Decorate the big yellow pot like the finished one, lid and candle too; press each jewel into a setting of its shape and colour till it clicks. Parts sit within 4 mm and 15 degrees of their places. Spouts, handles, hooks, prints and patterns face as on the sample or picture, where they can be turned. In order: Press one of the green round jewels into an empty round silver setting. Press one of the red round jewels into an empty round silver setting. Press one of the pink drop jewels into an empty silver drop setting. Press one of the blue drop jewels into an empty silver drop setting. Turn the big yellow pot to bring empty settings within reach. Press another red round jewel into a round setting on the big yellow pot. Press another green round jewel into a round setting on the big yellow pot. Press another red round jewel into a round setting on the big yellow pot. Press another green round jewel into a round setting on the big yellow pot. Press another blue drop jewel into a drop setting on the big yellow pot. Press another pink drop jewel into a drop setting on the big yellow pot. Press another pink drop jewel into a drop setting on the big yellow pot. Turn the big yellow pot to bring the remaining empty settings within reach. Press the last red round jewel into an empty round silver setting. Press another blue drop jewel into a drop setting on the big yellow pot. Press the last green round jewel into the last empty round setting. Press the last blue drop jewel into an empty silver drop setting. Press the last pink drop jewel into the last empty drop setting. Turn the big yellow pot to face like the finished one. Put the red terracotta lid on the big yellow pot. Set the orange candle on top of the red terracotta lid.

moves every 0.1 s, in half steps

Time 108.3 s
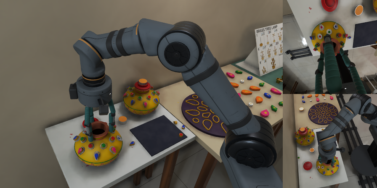C536 R474635380501600501538499592072e527546358

R497496497499596502500
R499496502502596501500
R501496498499598502500
R501496498500600500500e504506500
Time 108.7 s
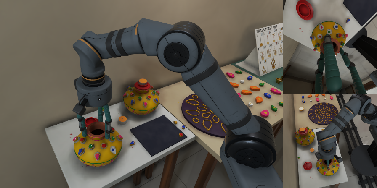C536 R474635380500600500594499534072e526546359

R500496500500598500500
R498496499501598503500
R504496500500594500500
R498498499501576503500
